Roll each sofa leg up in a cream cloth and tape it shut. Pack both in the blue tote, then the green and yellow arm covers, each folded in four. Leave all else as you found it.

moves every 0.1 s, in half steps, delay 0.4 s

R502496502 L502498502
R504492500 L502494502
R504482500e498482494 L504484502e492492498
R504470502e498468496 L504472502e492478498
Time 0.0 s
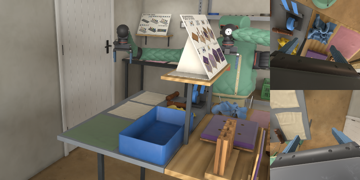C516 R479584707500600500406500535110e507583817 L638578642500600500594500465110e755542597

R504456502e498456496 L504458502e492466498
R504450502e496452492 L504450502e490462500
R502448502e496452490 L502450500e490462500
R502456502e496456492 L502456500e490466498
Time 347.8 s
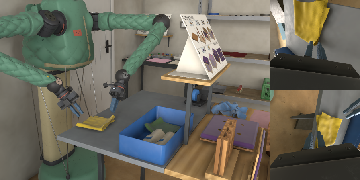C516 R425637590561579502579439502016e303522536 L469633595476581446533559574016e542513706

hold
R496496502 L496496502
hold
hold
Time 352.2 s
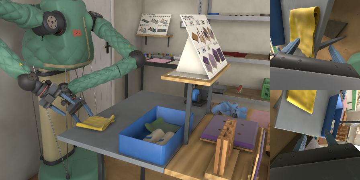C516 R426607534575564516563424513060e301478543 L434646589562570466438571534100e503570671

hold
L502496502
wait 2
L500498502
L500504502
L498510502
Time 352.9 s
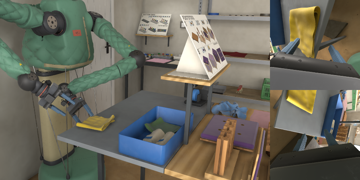C516 R426607534575564516563424513060e301478543 L434646589562570466438571534100e503570671

L498512500
L498514500
L498516502500498502500
L498516502
L500514502
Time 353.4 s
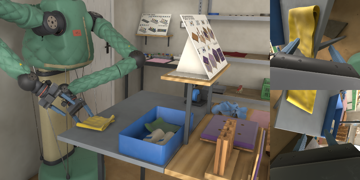C516 R426607534575564516563424513060e301478543 L434647589562570466438571534100e502571671

L498510502
L498504502
hold
hold
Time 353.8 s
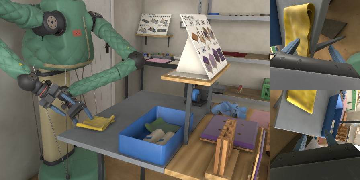C516 R426607534575564516563424513060e301478543 L434651589562571467437570534100e501573671

L494500506
L488498510
L482498512
L478498512
L476498514
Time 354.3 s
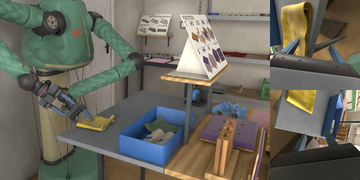C516 R426607534575564516563424513060e301478543 L434653589562571467438571533101e501574671

L478498514
L482498512
L486498510
L492498508
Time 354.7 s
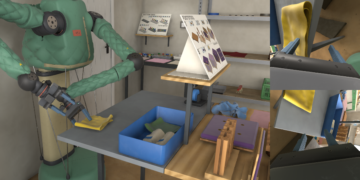C516 R426607534575564516563424513060e301478543 L431653590562571467438571533101e499574671

hold
hold
hold
L504494500500500500485
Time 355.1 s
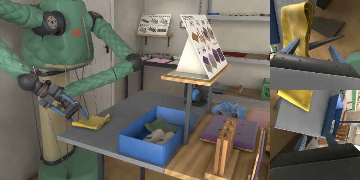C516 R426607534575564516563424513060e301478543 L427653593562571467438571533101e497576670

L508490498500500500471
L510486496
L508488498500500502472
L506494498
L506498498502500502485
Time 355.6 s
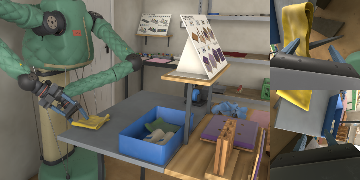C516 R426607534575564516563424513060e301478543 L427652593562571467438571534095e497575670

L508492498
L506496500502500504486
L510490498
L506492500502500504490
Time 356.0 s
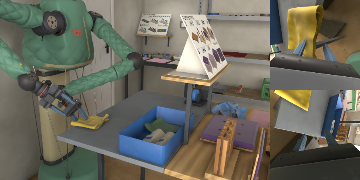C516 R426607534575564516563424513060e301478543 L429649591563570466438572533050e499573670

L506488498502500502490
L504488500502500502490
L502484500500500502490
L502484502500500500493
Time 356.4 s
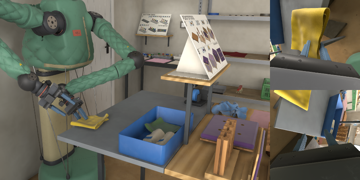C516 R426607534575564516563424513060e301478543 L431646590563570466438571533025e500571670

L502484502500500500494
L502488500
L502492500
hold
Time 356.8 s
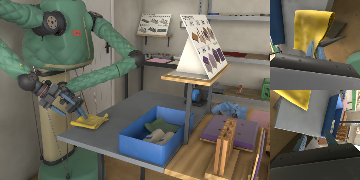C516 R426607534575564516563424513060e301478543 L432644590562571467437571533007e502570670

hold
L502486500498500498500
L508476498498500496500
L514466496496500494500e504462484
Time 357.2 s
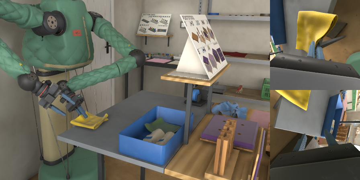C516 R426607534575564516563424513060e301478543 L433642589562571467437571533005e503569670

L518460494496500492500e504438474
L524452492496500492500e506438478
L530448490496500492500
L536448490496500492500
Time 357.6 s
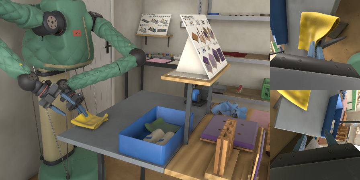C516 R426607534575564516563424513060e301478543 L434639589564569466439572533005e503567670

L536448490496500492500
L522468494
L506488500498500498500
L500496502
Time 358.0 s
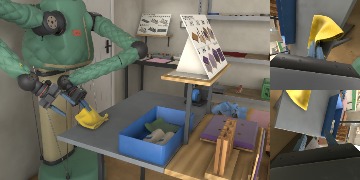C516 R426607534575564516563424513060e301478543 L440629586568564464443577530005e506555667

hold
hold
hold
hold
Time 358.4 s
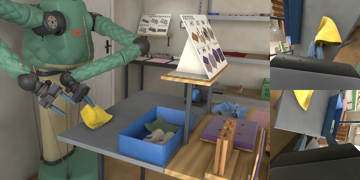C516 R426607534575564516563424513060e300478543 L444624585569562463445579529005e509549667

hold
hold
hold
hold
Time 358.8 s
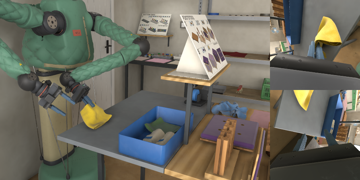C516 R426607534575564516563424513060e300478543 L444624585569562463446579529005e508549667

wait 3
L486504500500500502500
L470514500502500504500
L460522501504500506500
L458528503504500506500
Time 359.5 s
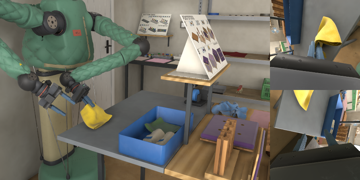C516 R426607534575564516563424513060e300478543 L444624585569562463446579529005e509549667

L464534506504500508500
L468536508504500508500
L476532512502500506500
L484530514502500504500
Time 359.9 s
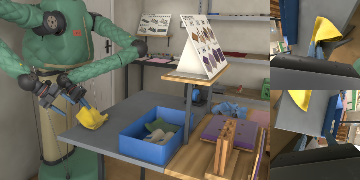C516 R426607534575564516563424513060e300478543 L438628585567565464443576531005e505552665

L492528516502500504500
L500524518502500504500
L506518516
L506512514500500502500
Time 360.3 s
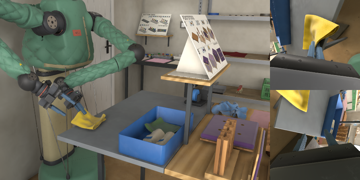C516 R426607534575564516563424513060e301478543 L432636586564569466439573532005e501559664

L504504510
hold
hold
L500498502
